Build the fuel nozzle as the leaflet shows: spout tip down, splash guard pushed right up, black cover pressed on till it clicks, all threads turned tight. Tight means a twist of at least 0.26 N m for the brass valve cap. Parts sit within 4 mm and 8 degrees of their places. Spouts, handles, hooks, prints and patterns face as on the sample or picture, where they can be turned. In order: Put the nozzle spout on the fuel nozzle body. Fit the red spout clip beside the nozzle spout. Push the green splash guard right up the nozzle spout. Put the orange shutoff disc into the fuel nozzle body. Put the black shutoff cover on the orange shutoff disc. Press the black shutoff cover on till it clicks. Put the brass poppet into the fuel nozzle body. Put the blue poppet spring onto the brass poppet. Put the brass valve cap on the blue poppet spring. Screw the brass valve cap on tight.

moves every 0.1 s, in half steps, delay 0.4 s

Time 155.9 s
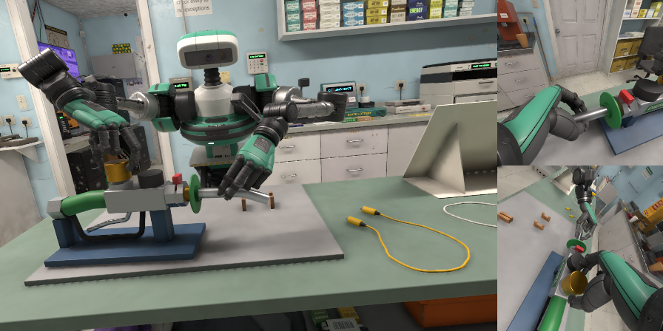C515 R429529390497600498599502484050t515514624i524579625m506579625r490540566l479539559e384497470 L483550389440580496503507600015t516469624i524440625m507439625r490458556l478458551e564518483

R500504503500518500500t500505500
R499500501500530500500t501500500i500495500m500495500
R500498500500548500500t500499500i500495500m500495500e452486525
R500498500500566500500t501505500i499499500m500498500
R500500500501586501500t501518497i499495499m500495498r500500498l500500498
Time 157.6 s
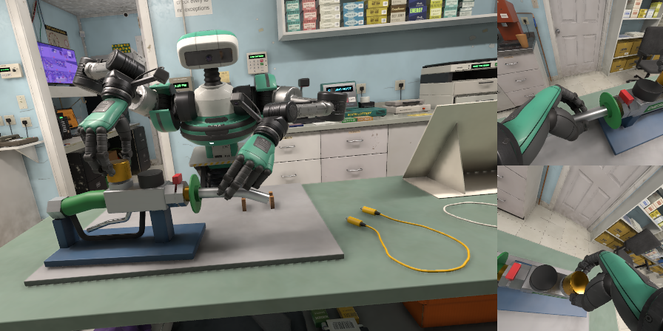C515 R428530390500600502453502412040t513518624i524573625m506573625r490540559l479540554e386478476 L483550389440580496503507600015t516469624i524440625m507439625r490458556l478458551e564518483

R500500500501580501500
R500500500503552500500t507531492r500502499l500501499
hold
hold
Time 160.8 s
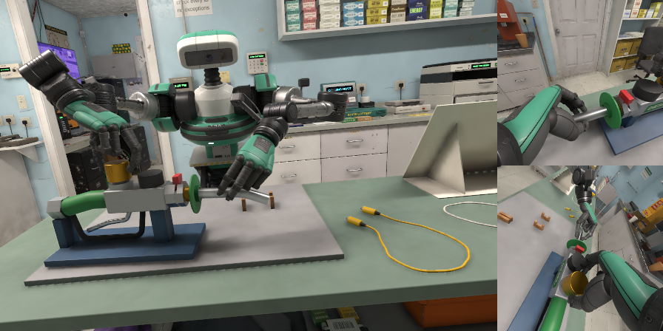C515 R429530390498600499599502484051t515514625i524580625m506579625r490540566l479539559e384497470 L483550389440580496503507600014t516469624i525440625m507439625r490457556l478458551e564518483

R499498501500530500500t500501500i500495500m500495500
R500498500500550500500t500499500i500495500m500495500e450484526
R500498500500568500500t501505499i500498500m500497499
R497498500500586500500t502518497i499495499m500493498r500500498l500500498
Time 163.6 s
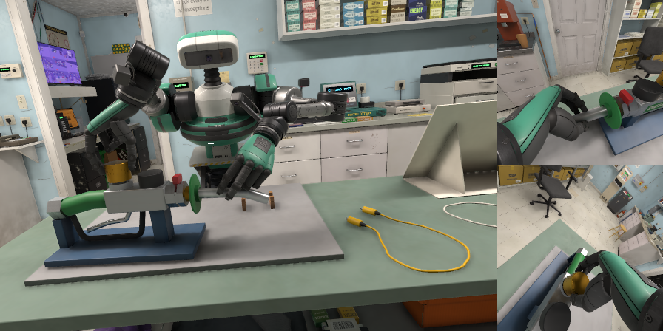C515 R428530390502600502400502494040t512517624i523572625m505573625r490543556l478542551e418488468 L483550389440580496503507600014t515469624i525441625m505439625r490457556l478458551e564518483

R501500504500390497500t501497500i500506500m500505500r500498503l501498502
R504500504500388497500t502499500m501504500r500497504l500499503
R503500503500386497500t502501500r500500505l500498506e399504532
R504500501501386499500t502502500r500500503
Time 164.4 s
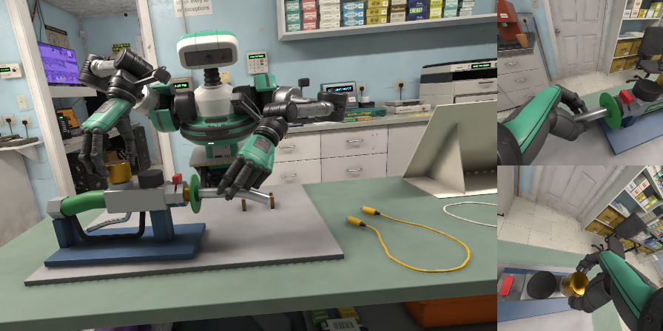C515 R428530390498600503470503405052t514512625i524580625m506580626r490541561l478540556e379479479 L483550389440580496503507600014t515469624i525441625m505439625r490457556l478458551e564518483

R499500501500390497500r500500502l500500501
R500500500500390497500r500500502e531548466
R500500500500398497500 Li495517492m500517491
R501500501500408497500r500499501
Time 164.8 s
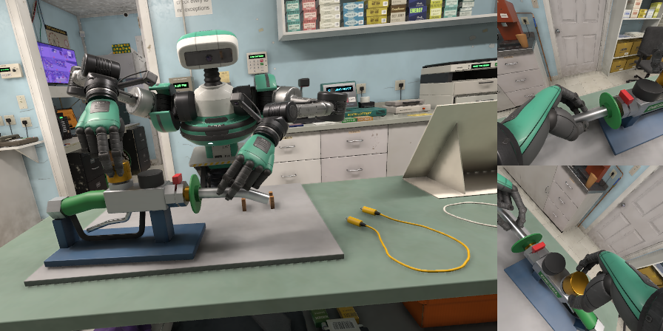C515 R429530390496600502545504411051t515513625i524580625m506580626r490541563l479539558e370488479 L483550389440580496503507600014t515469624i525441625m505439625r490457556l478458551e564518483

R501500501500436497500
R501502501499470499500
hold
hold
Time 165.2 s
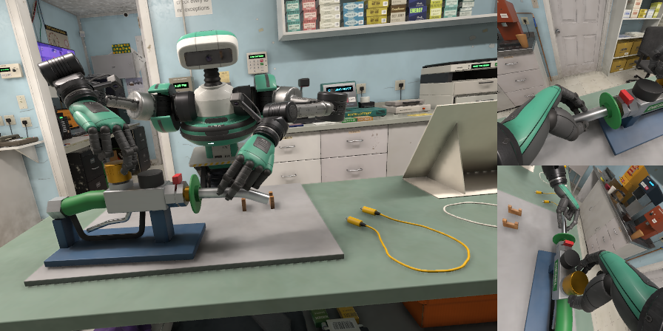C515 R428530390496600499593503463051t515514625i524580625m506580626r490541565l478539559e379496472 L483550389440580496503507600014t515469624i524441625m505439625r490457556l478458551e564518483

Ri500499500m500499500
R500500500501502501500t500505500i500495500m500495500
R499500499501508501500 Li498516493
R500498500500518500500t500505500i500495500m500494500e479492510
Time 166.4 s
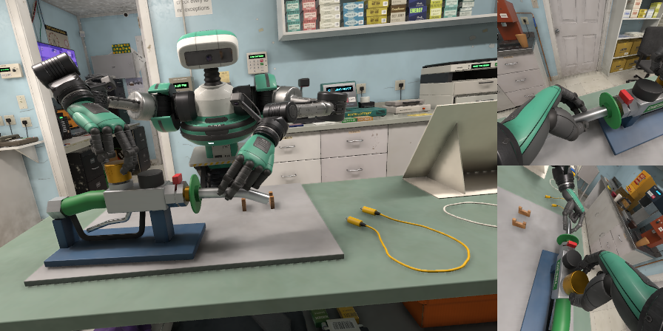C515 R428531390496600500584503445040t515519624i524574625m506574625r490540564l479539558e372493477 L483550389440580496503507600014t515469624i524441624m506439625r490457556l478458551e564518483

R500498497501608501500
R500498497501610501500r500501497l500501498
R500498497501610501500e584474474
R500498497501610501500l500501498
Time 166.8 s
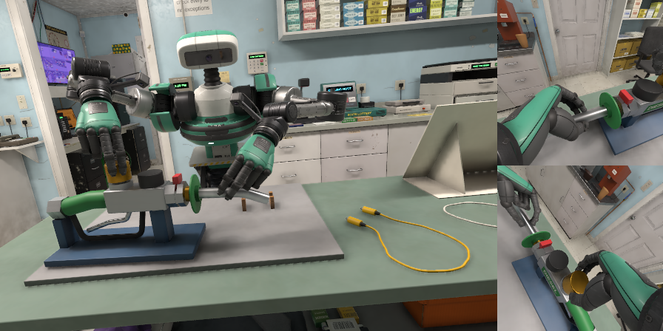C515 R428531390498600502526503403039t515519624i524573625m506573625r490540561l479540555e372482480 L483550389440580496503507600014t515469624i524441624m506439625r490457556l478458551e564518483

R500498497501610501500
R500496497503610503500m499488496r499501499l500501498
R499496499503606503500
R499498499501592501500
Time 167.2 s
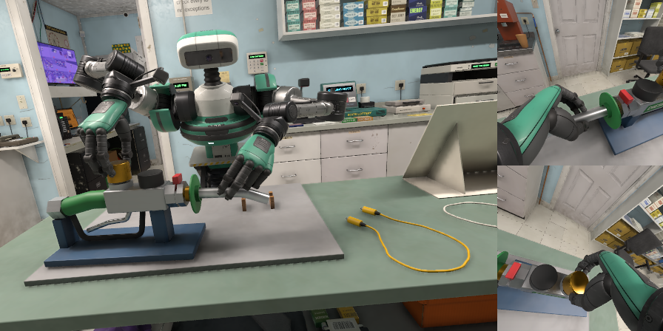C515 R428530390500600503453503412039t514518624i524573625m506573625r490541558l479541553e387476476 L483550389440580496503507600014t515469624i524441624m506439625r490457556l478458551e564518483

R499498499501576501500t507531491i498488497r500502499
R497498500501552501500
hold
hold
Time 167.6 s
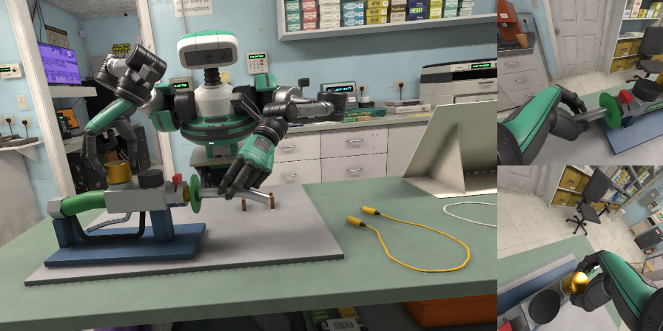C515 R428530390502600502406503466039t512518624i524572625m505572625r490541557l478542551e408483470 L483550389440580496503507600014t515469624i524441624m506439625r490457556l478458551e564518483

hold
R499496499501496499500t506521496i499492498m501492498
R500496500501488499500t501505500i500498500m500498500
R499498499501464499500t500499500i500501500m500501500
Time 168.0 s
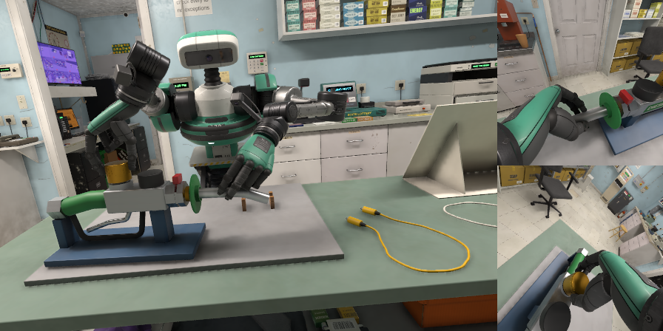C515 R428530390502600501400502495039t512518624i524572625m505573625r490543556l478542551e418489468 L483550389440580496503507600014t515469624i524441624m506439625r490457556l478458551e564518483

R500498500501438499500t499499500i500501500m500501500
R501500501501412496500t499500500i500503500m500502500
R503500503501396496500t499500500i500503500m500503500e384462530
R501500504500388497500t500497499i500506500m500506500r500499502l500499501
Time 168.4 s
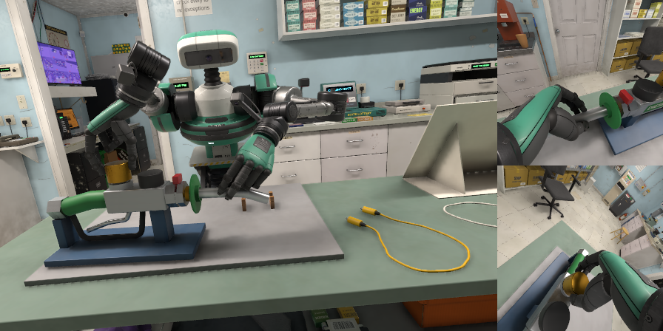C515 R428530389501600502401502484042t513515625i524572625m505574626r490543556l478542551e413486469 L483550389440580496503507600014t515469624i524441624m506439625r490457556l478458551e564518483

R503500506501386499500t502498499m501504500r500497503l501498505e395490536
R504500504501386499500t502500500r500499505l500499504
R506498503500386497500t502501500r500499503l501498504
R503500503500388497500t501502500r500500502l501499504e426540522
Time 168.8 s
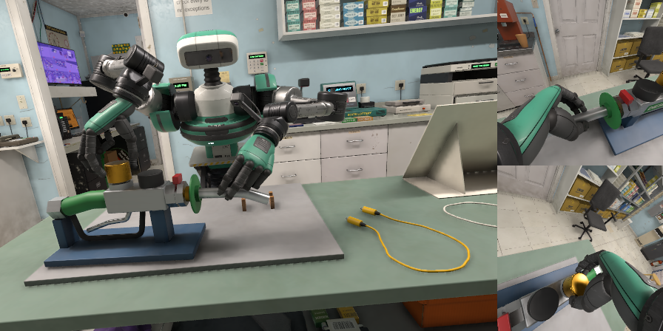C515 R428530389500600503440502420051t512512624i524578625m505578626r490542557l478541551e391479474 L483550389440580496503507600014t515469624i524441624m506439625r490457556l478458551e564518483

R501500501500388497500r500500502l501499504
R501500501499388499500r500500502
R500498500499390499500r500500502e490548487
R499500501500390497500r500500502
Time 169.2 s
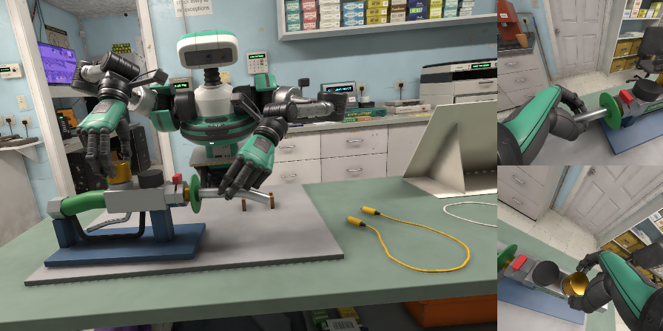C515 R429530390498600503504503400051t514513624i524579625m506579626r490541561l479539556e374483479 L483550389440580496503507600014t515469624i524441624m506439625r490457556l478458551e564518483

R499500501500390497500r500500502
R499502501500400497500r500500502
R501500501500416497500
R501500501500446500500r500499501
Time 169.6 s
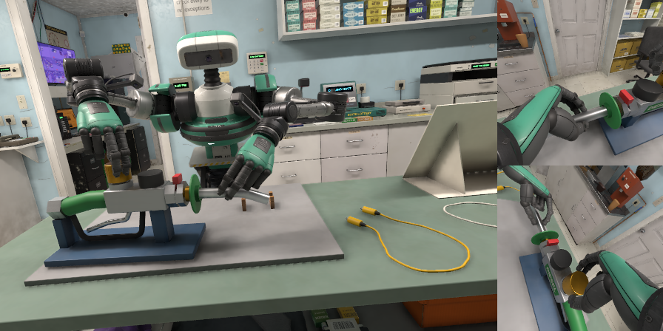C515 R429530390496600500572504431051t515513624i524579625m506579626r490541564l479539559e371492477 L483550389440580496503507600014t515469624i524441624m506439625r490457556l478458551e564518483

R501500501
R499500501500496500500
hold
R500498500t500502500i500498500m500497500
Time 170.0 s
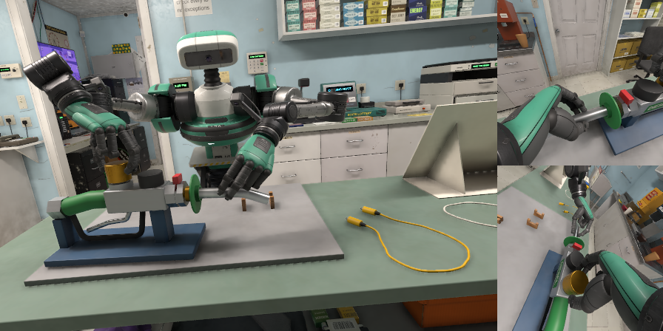C515 R429531390497600499598503482051t515513624i524579625m506579626r490541566l479539559e383498470 L483550389440580496503507600014t515469624i524441624m506439625r490457556l478458551e564518483

R503498500500504500500t500505500i500495500m500495500
R501498501500508500500m500495500e489492506
R500498503500516500500t500505500i500495500m500495500
R500498500500528500500t501499500i500495500m500499500
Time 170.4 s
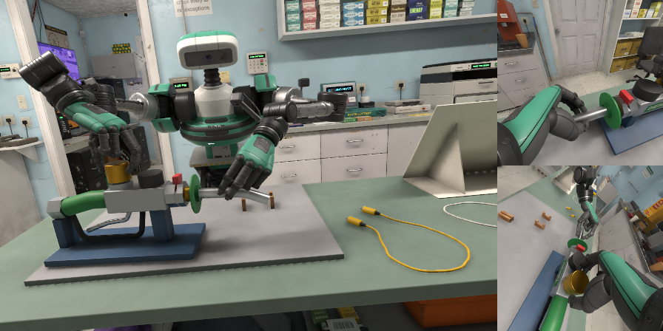C515 R428531390497600499599502484050t515514624i524579625m506579626r490540566l479539559e384498470 L483550389440580496503507600014t515469624i524441624m506439625r490457556l478458551e564518483

R500500500500548500500t501500500i500499500m500499499
R499498499500566500500t502511499i499496499m500494498r500500499l500501499
R499498499499584501500t502523496i499492498m500490497r500500497l500501498e447466538
R500498500500598503500t503530493i498487497m500486496l501500497
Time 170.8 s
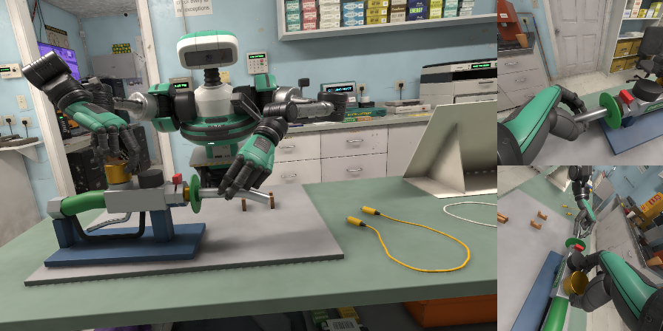C515 R429531390497600499596503473043t514516624i524574625m506575626r490540566l479539559e380497472 L483550389440580496503507600014t515469624i524441624m506439625r490457556l478458551e564518483

R500498500500606500500r500500497l501500497
R501498499501608499500t502529492i498485497m499484495r500500497
R501498499500608500500r500500497l500500498e530448502
R500498497501608501500r500500497l500500498
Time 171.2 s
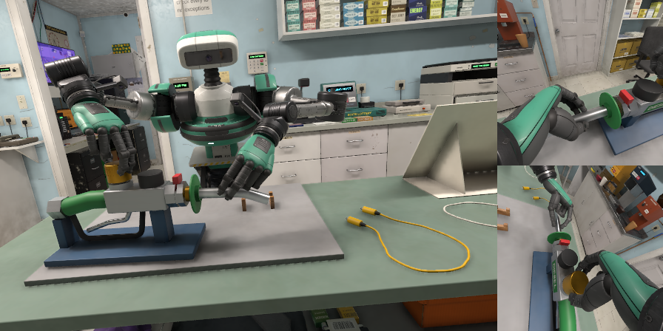C515 R428531390496600501568503426040t515518624i524573625m507574625r490540564l479539557e370491478 L483549389440580496503507600014t515469624i524441624m506439625r490457556l478458551e564518483

R500498497501608501500e567460482
R499498499501610501500m500485495r500501497l500501498
R499498499500610503500e594480473
R499498499501610501500 Lt504467485i497515494
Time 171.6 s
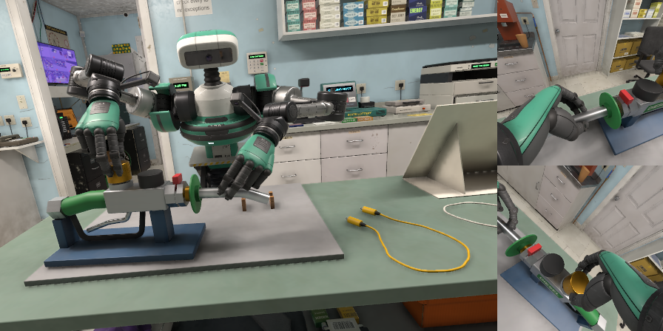C515 R428531390498600503500503400040t514518624i524573625m506573625r490540560l479539554e374482479 L483550389440580496503507600014t515469624i524441624m506439625r490457556l478458551e564518483

R499498499501608501500t503530492i499487497m499486496r499501499l500501499
R499498499501606501500
R497498500501594501500
R499498499501578501500t505530492i498488497r500501499l500501499
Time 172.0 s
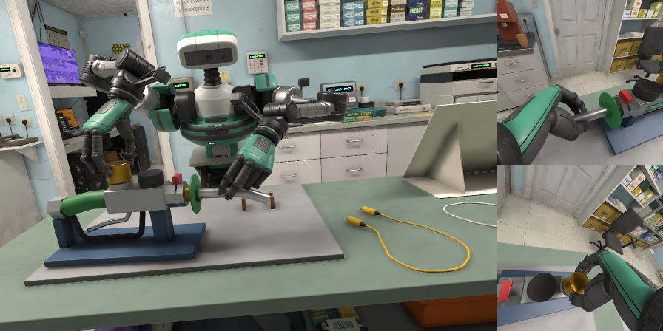C515 R428530390500600503431502427040t514517624i524572625m507573625r490541557l479540552e392478474 L483550389440580496503507600014t515469624i524441624m506439625r490457556l478458551e564518483

R499498501500554500500
Rt507531492r500502499
hold
R500498500501500499500
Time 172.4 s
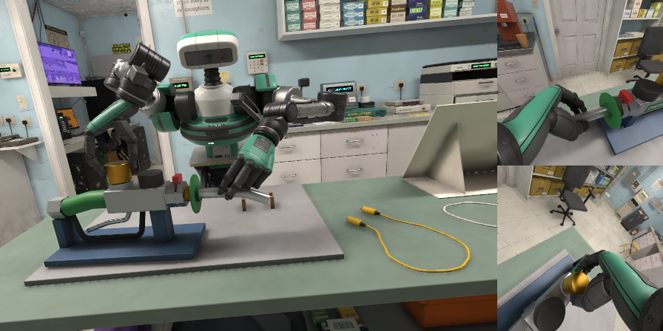C515 R428530389502600502401502484040t512518624i524571625m506573625r490541557l478541551e413486469 L483550389440580496503507600014t515469624i524441625m506439625r490457556l478458551e564518483

hold
hold
Rt506529492
R500498500501496499500t503514498i499494499m500493498
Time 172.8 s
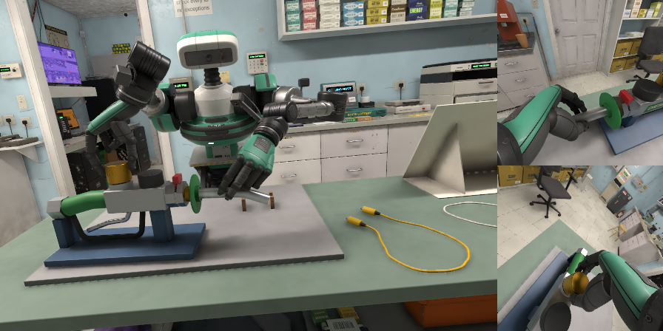C515 R428530390502600501400502495040t513518624i524572625m506573626r490543556l478542551e418489468 L483550389440580496503507600014t515469624i524441625m506439625r490457556l478458551e564518483

R499498499501488499500t500499500i500501500m500500501
R499498499500462497500m500501500e442460509 Le500502500
R500500500500436497500t500499500i500502500m500502500
R500500503500412497500t500499500i500502500m500502499
R503500503500396497500t500498500i500504500m500503500e385458532
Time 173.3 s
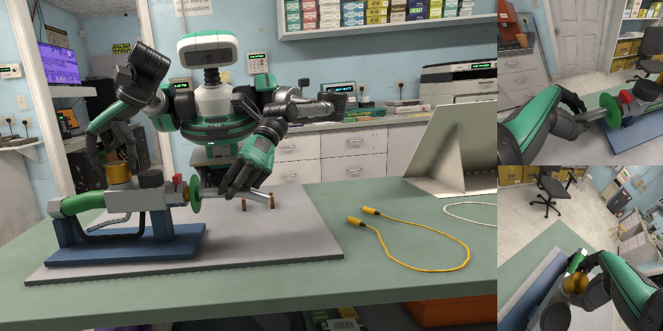C515 R428530390501600502400502494041t513517625i524572625m506573626r490543556l478542551e417489468 L483550389440580496503507600014t515469624i524441625m506439625r490457556l478458551e564518483

R503500503500388497500t500497500i500505500m500505500r500499502l500499501
R503502503501386499500t501498500r500498506l501498505
R504500501500386497500t501500500r500499504l500498504e402510532
R504500501500386497500t501502500i500501500r500497504l501498506
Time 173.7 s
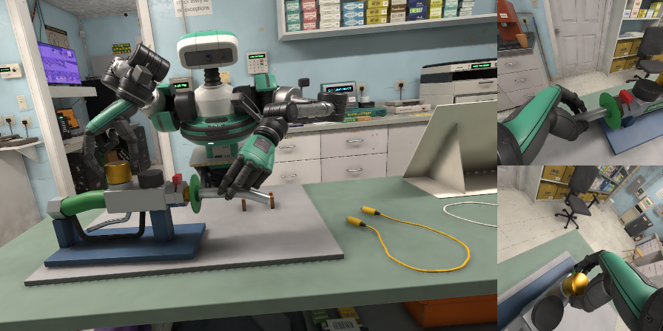C515 R428530389500600502414502449047t513513625i524575625m506576626r490543556l478542551e397479472 L483550389440580496503507600014t515469624i524441625m506439625r490457556l478458551e564518483

R503498503500386497500r500498504
R501500501500388497500l501500504
R500500500499390496500t501501500m501500500r500500502e465550501
R500500500499390496500r500500502l500500501
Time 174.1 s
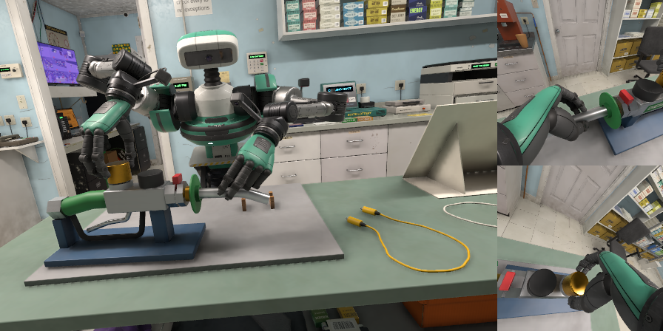C515 R428531390498600503475502403052t514512625i524579625m506580626r490541560l478540555e378480479 L483550389440580496503507600014t515469624i524441625m506439625r490457556l478458551e564518483

R500498500500390497500r500501501
R497498500500390497500r500501501
R500500500499400496500
R500502500499414496500e572518462
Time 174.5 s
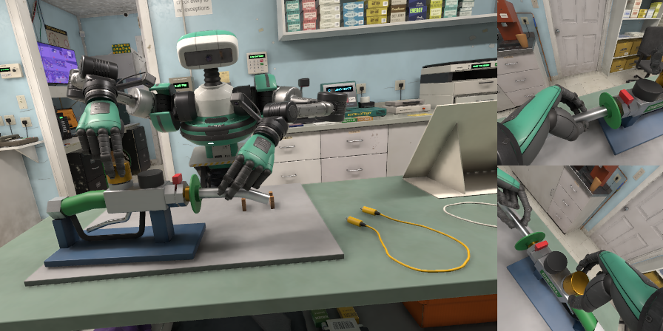C515 R429531390496600502550503413051t515514625i524579625m506580626r490539564l479539559e370489479 L483550389440580496503507600014t515469624i524440625m506439625r490457556l478458551e564518483

R501502501499446499500
hold
hold
hold
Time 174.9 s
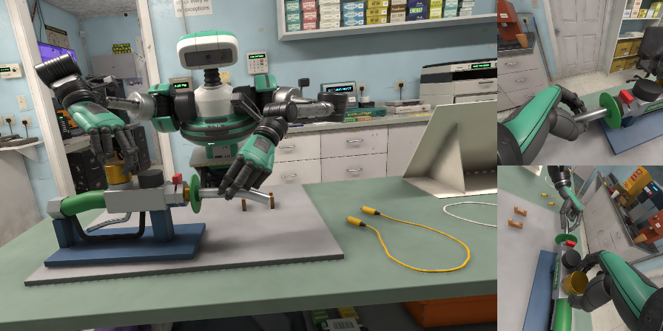C515 R429531390497600499595502468051t515514625i524579625m507580626r490540566l478539560e380497472 L483550389440580496503507600014t515469624i524441625m506439625r490457556l478458551e564518483

R499498499500504500500t500502500i500498500m500497500
R499496499500508500500t500505500i500495500m500494500
R500496500500518500500
R500498500501530501500t500505500i500495500m500494500
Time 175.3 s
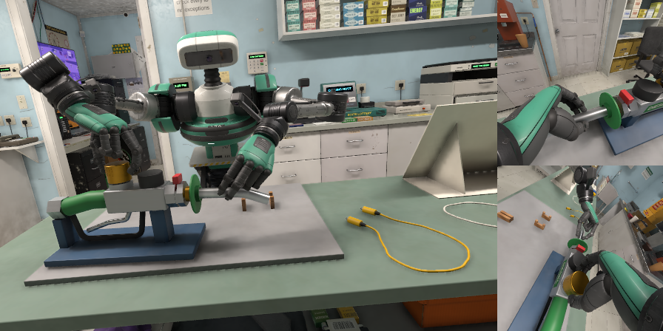C515 R429531390498600498599502484051t515514625i524579625m507580626r490540566l478539560e383497470 L483550389440580496503507600014t515469624i524441625m506439625r490457556l478458551e564518483

R500500500501550501500t500500499i500499500m500499499
R500500500499568501500t502511498i499496499m499494498r500500499l501500499
R500498500499586501500t503522495i499491498m499490496r500500497l501500497e447466538
R500498500500598500500t504530492i499486497m499486495
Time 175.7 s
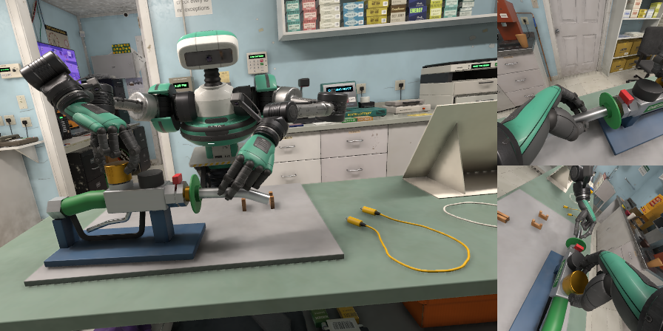C515 R429531390497600499597502475043t514517625i524575625m507575626r490540566l478539560e380496472 L483550389440580496503507600014t515469624i524441625m506439625r490457556l478458551e564518483

R501498499500606500500m500487496r500500497l501500497
R503498500500608500500i498486497m500486496r500500497l501500497
R501496499500608500500e533446502
R501498499500608500500r500500497l500500498
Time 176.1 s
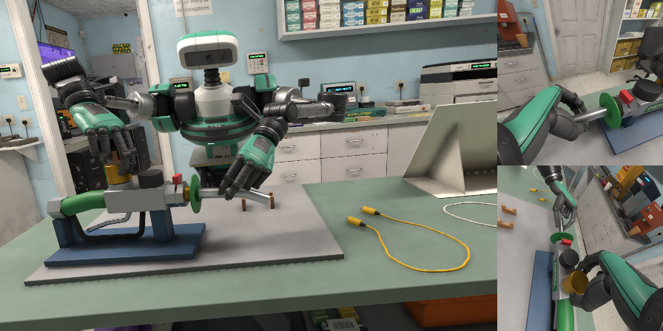C515 R428531390496600500573503432040t514519624i524574625m506573625r490540564l479539558e370491478 L483550389440580496503507600014t515469624i524441625m506439625r490457556l478458551e564518483

R503498497501610501500e572456482
R500496497501610501500t504529492m500487496r500501497l500501498
R500496497501610501500
R500498497501608501500e604502466
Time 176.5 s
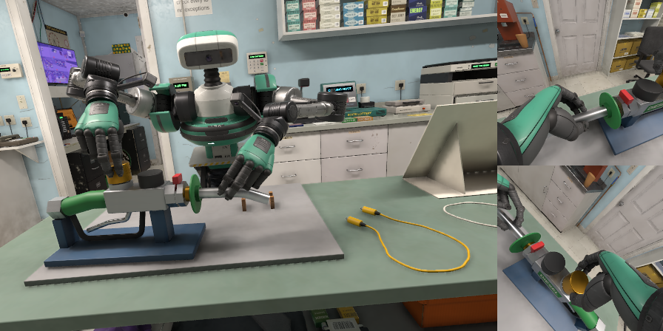C515 R428531390498600502507502400039t514519624i524573625m506573625r490540560l479539555e374481480 L483550389440580496503507600014t515469624i524440625m506439625r490457556l478458551e564518483

R499496496503610503500r499501499l500501499
R499496496503606503500
R500496497501594501500
R499496499501578501500t508530492r500501499l500501499
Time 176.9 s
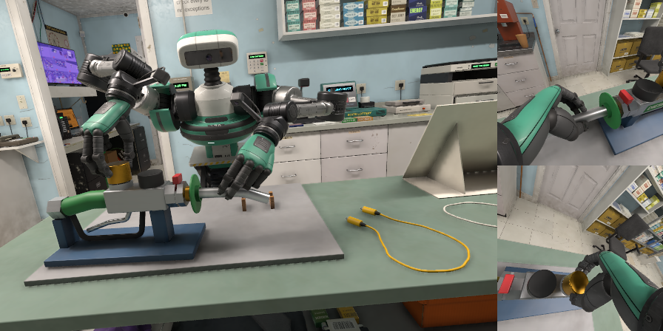C515 R428531390501600503437503422039t513518624i524573625m506572625r491541557l479540552e392477474 L483549390440580496503507600014t515469624i524440625m505439625r490457556l478458551e564518483

R499496499501552501500
R499496499500524500500t510530492r500502499
hold
Rt511531492
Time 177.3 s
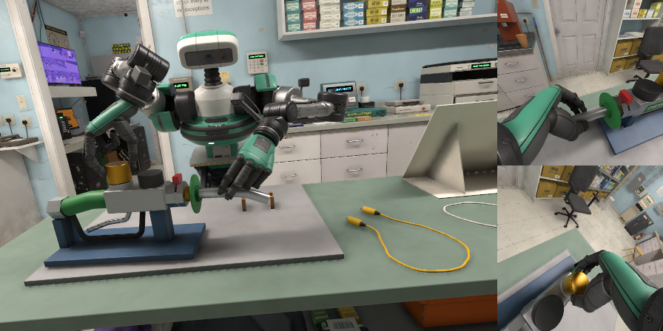C515 R428531390502600502402503479039t510518624i524572625m506572625r490541557l478541552e413486469 L483549389440580496503507600014t515469624i524440625m505439625r490457556l478458551e564518483

R499496499t510528493i498489498m500488496 Lt503467485i497515495m500518490
R499496499501498499500t504513498i499495499m500495498
R499496499501492499500t499500500i501500500m500501500
R499498496501472499500t499499500i500501500 Lm497516492
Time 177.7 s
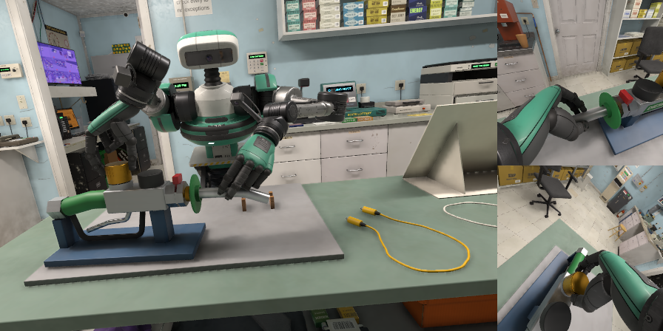C515 R428531390502600502400502495039t511518624i524572625m506573625r490543556l478542551e418489468 L483549390440580496503507600014t515469624i524440625m505439625r490457556l478458551e564518483

R500498497501448499500t500499500i500502500m500502500
R500500503501422499500t500499500i500503500m500502500e398448522
R501498504500402497500t500498499i500504500m500504500
R503500506500392497500t501498500i500504500m500505500r500498503l500498504e387466533
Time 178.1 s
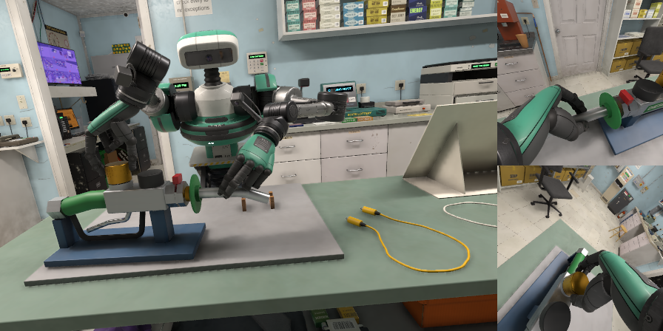C515 R428530389502600502400502491042t511516624i524573625m506574625r490543556l478542551e414487468 L483549389440580496503507600014t515469624i523441625m510439625r490457556l478458551e564518483

R503498503500388497500t503499500i500504500r500499503l500499503
R503500503501388499500t503501500r500498506l501498506e399502534
R503500503500386497500t502502500r500499503l501500503
R503500503500386497500m501500500l500500503
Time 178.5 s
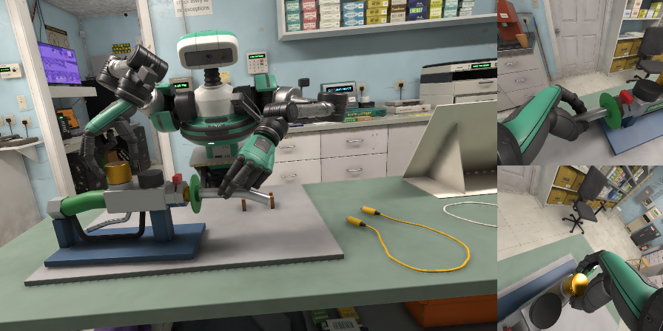C515 R428530389500600503421502439049t511512624i524576625m506577625r490543556l478542551e393478473 L483550389440580496503507600014t515469624i523440625m509439625r490457556l478458551e564518483

R500500503500388497500r500500502l500500502e438542516 Lt504466484m496516491
R499500501500390497500
R500500500499392499500r500500502
R500500500499390499500r500500502l501500501 Lt505467485m498518491
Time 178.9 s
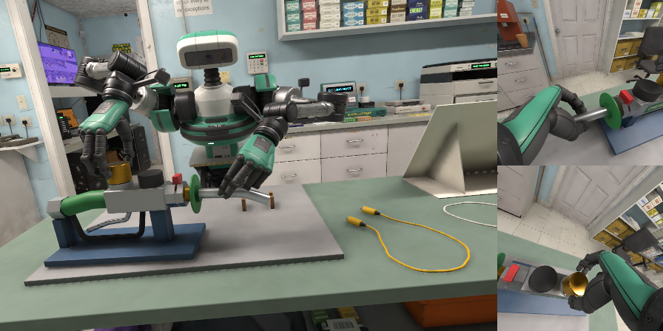C515 R428531390498600503487502401052t514513624i524579625m506580625r490541561l479540557e375482479 L483550389440580496503507600014t515469624i523440625m509439625r490457556l478458551e564518483

R499500501500388497500r500500502
R499500501500394497500e554534458
R501502501500408497500r500499501
R501500501499434499500
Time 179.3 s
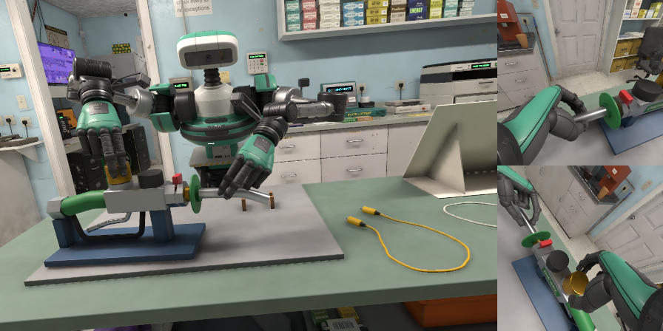C515 R428531390496600501559503419051t514514624i524580625m507580625r490541564l478540558e370491478 L483549389440580496503507600014t514469624i523440625m507439625r490457556l478458551e564518483

R501502501500466500500
hold
hold
hold
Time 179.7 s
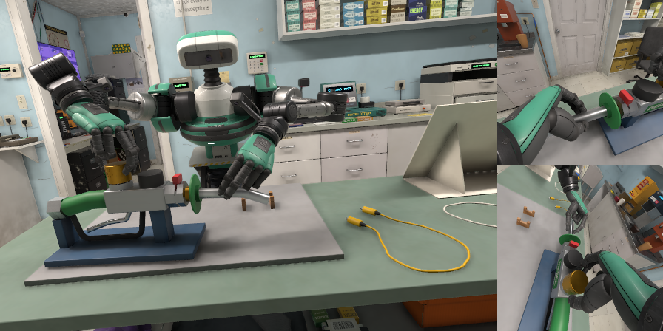C515 R428531390497600499597502475051t514514624i524580625m507580625r490540565l479540559e382497471 L483549389440580496503507600014t514469624i523440625m507439625r490457556l478458551e564518483

R500498500500504500500t501505500i500495500m500495500
R501498499500510500500
R501498499500520500500t500505500i500495500m500495500
R500498500500530500500t500499500i500495500m500495500
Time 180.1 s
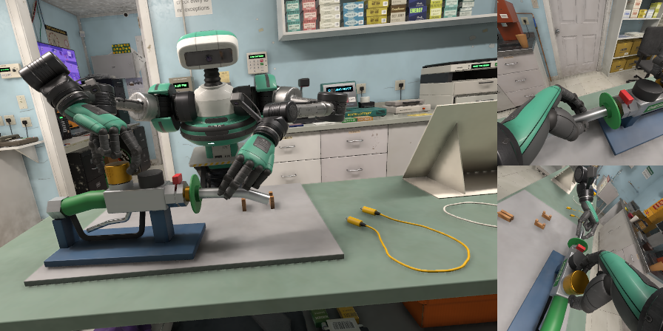C515 R428531390497600498599503484051t514514624i524580625m507580625r490540566l479540559e384497470 L483549389440580496503507600014t515469624i523440625m508439625r490457556l478458551e564518483

R500498500500548500500i500501500m500499500e452486525
R500498500500566500500t502511499i499496500m499496499r500501499
R500498500500586500500t502522496i499491498m499491497r500500497l500500497 Lt506467484i498514494m498518490
R501498499500600500500t503529493i499486497m499486495e463458534
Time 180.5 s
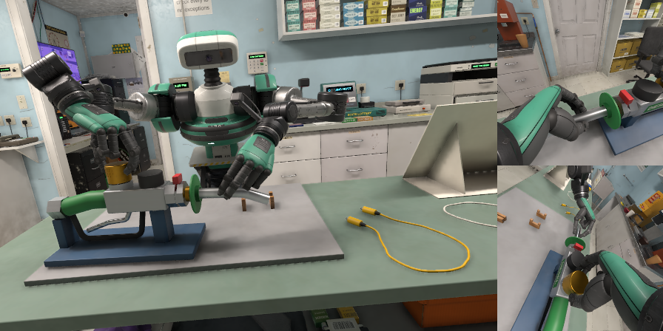C515 R429531390497600499596503472043t514516624i524574625m507575626r490540566l479540559e380497472 L483549389440580496503507600014t515469624i523440625m508439625r490457556l478458551e564518483

R501498499500606500500r500500497
R503498500500608500500t503529493i498485497m500486496r500500497l501501498
R501498499501608501500l501501498e532444505
R501498499501608501500t504529492r500500497l500501498
